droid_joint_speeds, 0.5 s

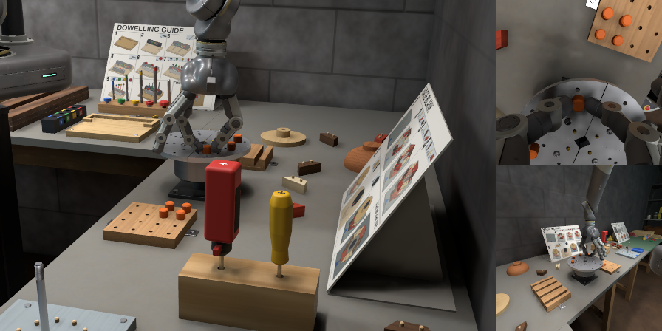R joints -66 42 -49 112 27 57 119, 498 222 136, -3 -3 -100, -77 -64 4, 14, tips 0 -20 175, 30 95 176, 0 16 178, -30 95 176. Torso joints 785. Camera 1241 -630 478, -57 76 -33, 80 61 3

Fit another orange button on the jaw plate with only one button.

[0.00, 0.00, 0.00, 0.00, 0.00, 0.00, 0.00, 0.84, 0.000, -0.008, 0.000, 0.000, 0.004, -0.002, 0.000, 0.014, 0.001, 0.000, 0.005, -0.002, 0.000]
